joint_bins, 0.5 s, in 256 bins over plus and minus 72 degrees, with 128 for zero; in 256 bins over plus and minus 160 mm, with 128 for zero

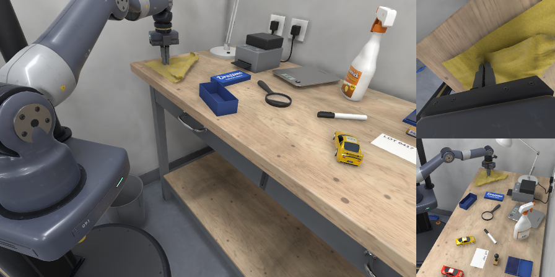R joints -90 70 21 0 89 -39, 55 670 914, 0 1 -100, 77 63 0, 3. Torso joints 460. Camera 466 -232 1224, -18 79 -59, 97 25 4

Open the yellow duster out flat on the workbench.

133 122 130 128 128 139 11 128
